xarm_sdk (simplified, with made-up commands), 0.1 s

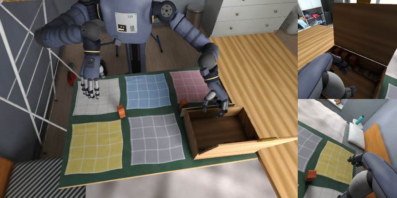R 580 -38 230, 0 0 -100, 100 0 0, 96, tips 15 -12 123, 21 106 124, 4 106 125, -13 107 122, -28 104 102. L 621 455 158, 51 -22 -83, -44 -90 -3, 37, tips 15 -21 124, 24 -73 125, 7 -73 125, -10 -40 66, -21 -40 60. Base. Camera 1029 219 799, -57 -5 -82, -10 100 0
right.set_servo_cartesian([579.8, -38.3, 229.8, 180.0, 0.1, 90.0])
right.set_gripper_position(850)
right.move_thumb(15.0, -12.1, 123.1)
right.move_index(21.1, 105.6, 124.2)
right.move_middle(4.0, 106.3, 125.3)
right.move_ring(-12.5, 106.7, 121.6)
right.move_little(-28.1, 104.4, 102.2)
left.set_servo_cartesian([621.2, 455.0, 158.0, -177.7, -33.4, -27.5])
left.set_gripper_position(329)
left.move_thumb(15.3, -20.7, 124.3)
left.move_index(23.6, -73.1, 125.1)
left.move_middle(6.7, -72.5, 125.3)
left.move_ring(-10.3, -39.9, 66.2)
left.move_little(-21.1, -39.6, 59.5)
base.move(0.0, 0.0, 0.0)

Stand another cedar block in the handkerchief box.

right.set_servo_cartesian([579.8, -38.1, 230.1, 179.9, 0.2, 90.0])
right.move_thumb(14.9, -12.0, 123.1)
left.set_servo_cartesian([600.9, 437.1, 156.8, -179.2, -33.4, -34.2])
left.set_gripper_position(330)
left.move_thumb(15.4, -20.5, 124.3)
left.move_index(24.4, -73.0, 125.1)
left.move_middle(6.2, -72.1, 124.8)
left.move_ring(-9.9, -40.0, 65.9)
left.move_little(-21.1, -39.6, 59.2)
